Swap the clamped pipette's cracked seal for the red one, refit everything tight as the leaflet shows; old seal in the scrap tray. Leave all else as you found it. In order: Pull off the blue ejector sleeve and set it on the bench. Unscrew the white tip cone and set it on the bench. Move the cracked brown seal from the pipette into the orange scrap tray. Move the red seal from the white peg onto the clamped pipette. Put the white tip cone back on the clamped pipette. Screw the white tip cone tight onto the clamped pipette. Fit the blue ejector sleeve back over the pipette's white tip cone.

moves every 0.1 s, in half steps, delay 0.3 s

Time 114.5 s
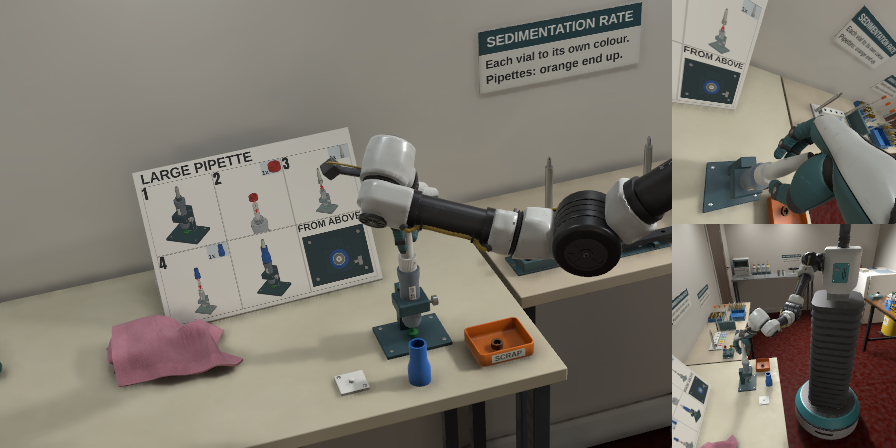C529 R507721628501600499504501600028t514526624i524568625m506569625r490540559l479540554e577698575

R501496498499394502500r500500502
R501496498500394500500r500500502
R501496498500394500500r500500502l501500501
R502496497497396501500
R501496498497396501500r500501502
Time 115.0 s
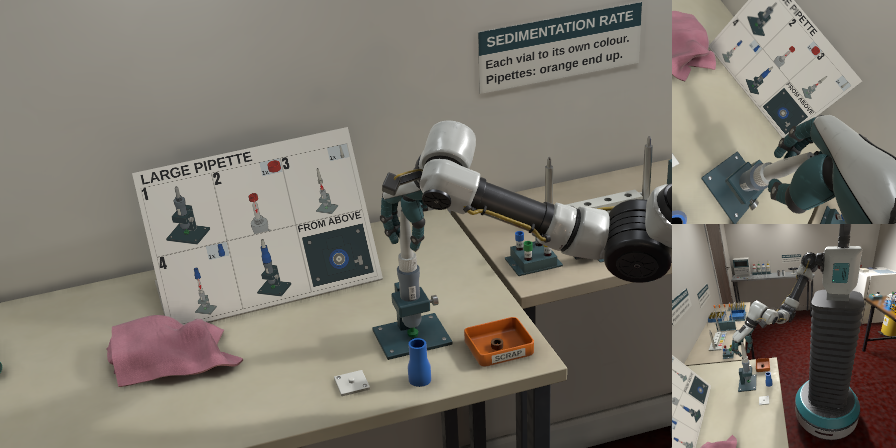C529 R507721628501600500426500567026t515527624i524567625m506568625r490540564l478539559e598703591

R502496501497398501500
R500494500499402502500
R500494500499404502500
R500496500498404499500
R501496498498412499500t500503500i500495500m500495500
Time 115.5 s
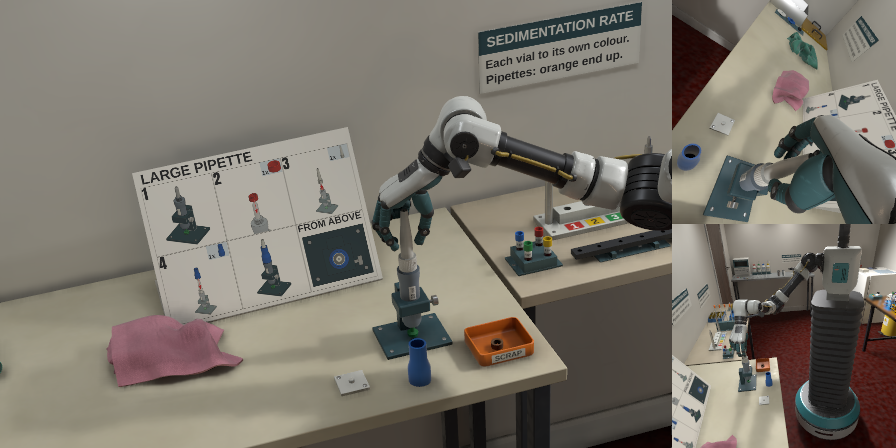C529 R507721628500600501405501469026t515527624i524567625m506567625r490540566l479539559e601692608

R501494496499430502500
R502494497500440500500t500503501i500494500m500495500
R503496499502444501500t500503501i500494500m500495500
R502494497502460501500t500504500i500494500m500495500
R503496495500482500500t500506499i499499499m500495500
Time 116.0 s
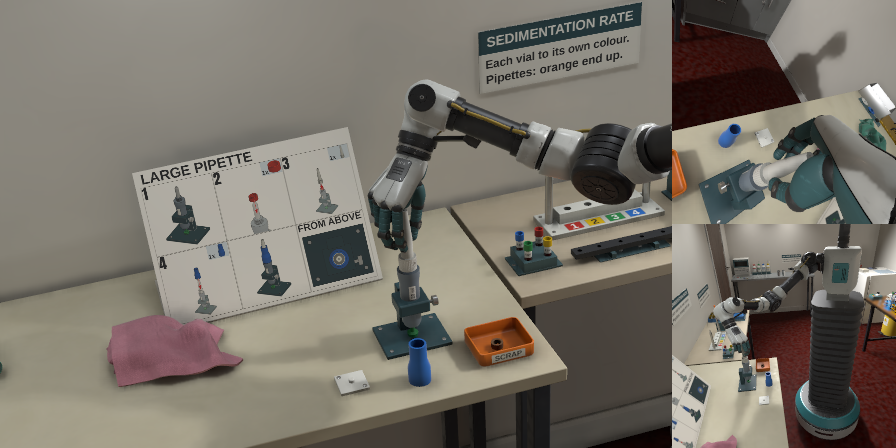C529 R507721629500600500445500417019t515529624i524563626m506563625r490541566l479539559e580678605

Rt500502499m500497500
Rt501509498i499493498m500498499r500500499
Rt501516495i499488497m499495496r500500497l500500498
Rt501517495i498488497m499493496
R504496498503508499500r500500497l501500497
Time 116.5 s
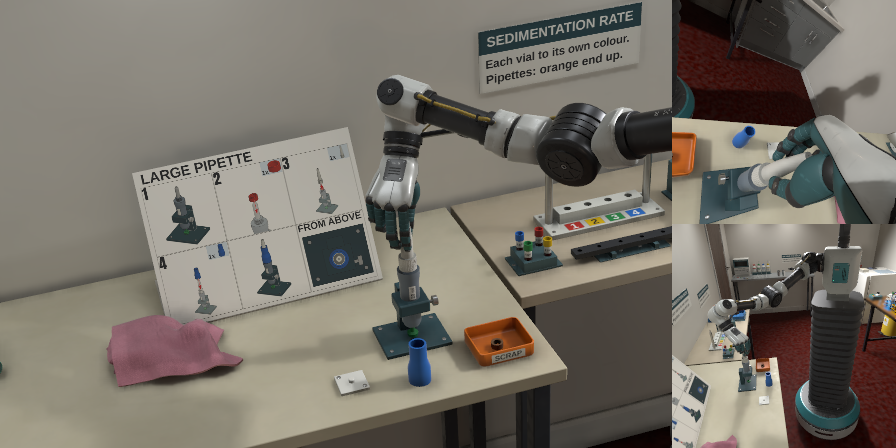C529 R507721629500600500466499406015t515530625i524562626m506559626r490541566l479539559e573671602

R504496498503528499500t502516495m500494498r500500497
R506496499500546500500t503517495l501501497
R506496499499554502500t503519494i498488496m500493497r500500497
R504496498500560500500t504521493i498487495m500492496l500500498
R505496496500576500500t505522492i497486495m500491495r499500497l500500498
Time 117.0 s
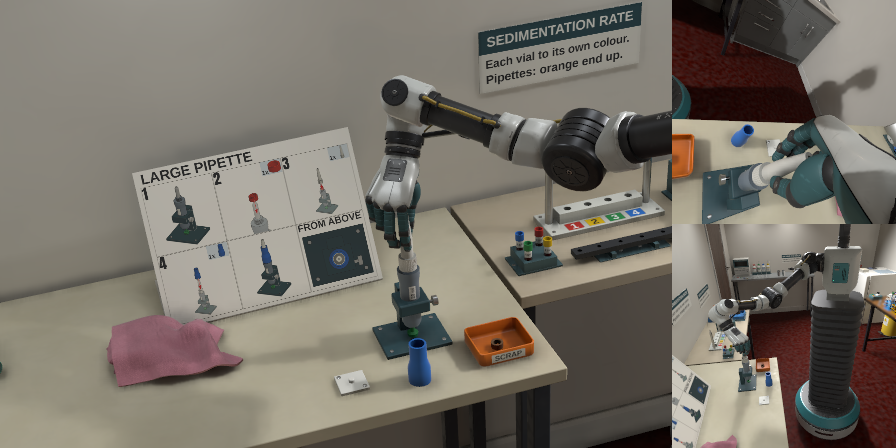C529 R507721629500600501454501411012t513532624i524560626m506558625r491540562l480539556e580678605

R505496496500590500500l500500498
R505496496500594500500r500501498l500501498
R503496495500596500500
R503496492500600500500
R502496494500602500500t506521493r499501499l500501499
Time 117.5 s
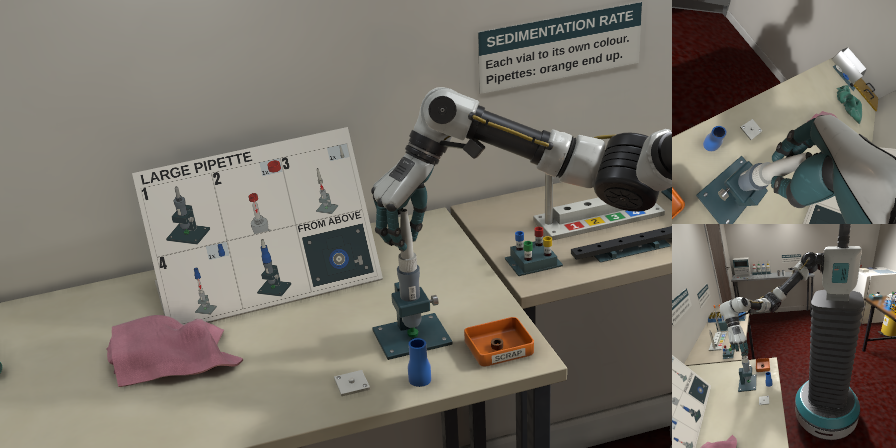C529 R507721629501600500405501468012t513533624i524560626m506559625r490540558l479540552e600691608

R502496494500606500500
R500496493502610501500
R500496493501612498500t506521493r500502499l500501500
R500496493501612498500
R499496494501612498500
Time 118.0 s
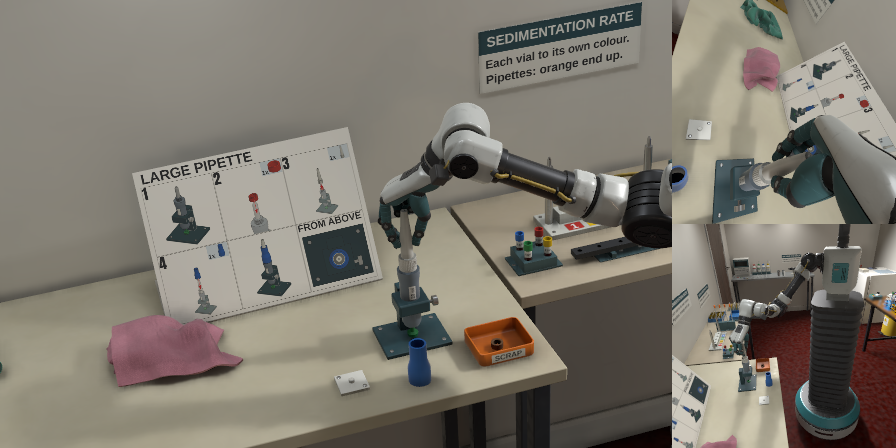C529 R508721629500600500419500558012t513532624i524560626m506558625r490542556l478541551e599703592

R497494493501612498500
R496494495501610498500
R496494495500610500500t507522493i497485495
R496494495500602500500
R498494496500586500500
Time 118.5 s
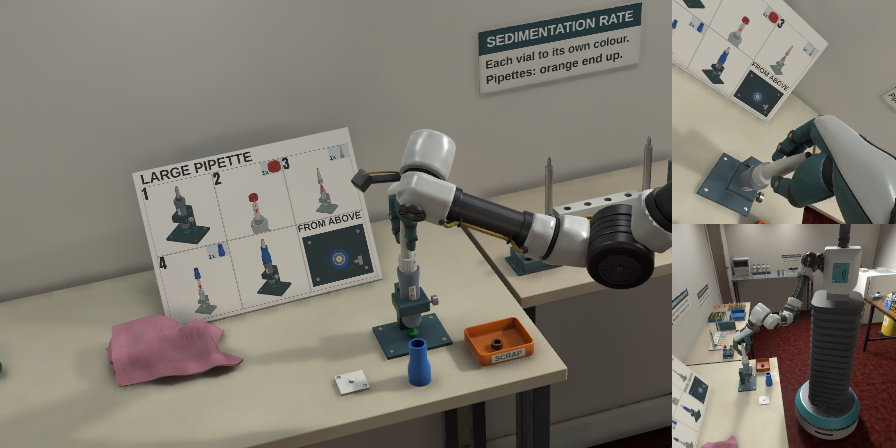C529 R508721629500600500507500600012t513532624i524560626m506558625r490543556l478542551e577698575

R495494497500576500500
R497494498500558500500t504512496i499492497m500494498
R497496498500532500500t500501500i500499500m500499500
R497496498500498500500t500498500i500502500m500502500
R498496496500460500500t501496500i499504500m500504500
